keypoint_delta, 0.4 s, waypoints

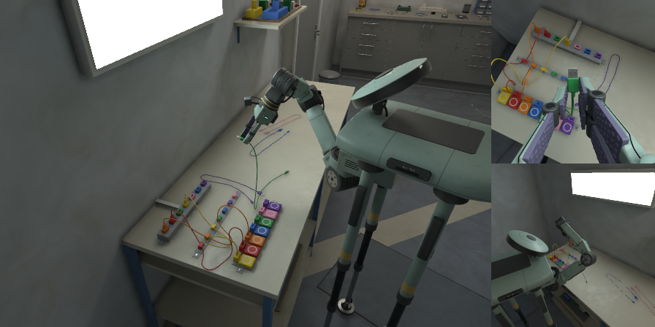R 0 614 1041, -51 86 0, -2 -1 100, 15. Base. Camera 1810, 0 57 82, 100 1 0

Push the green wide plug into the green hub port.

R365595440591531499586532490
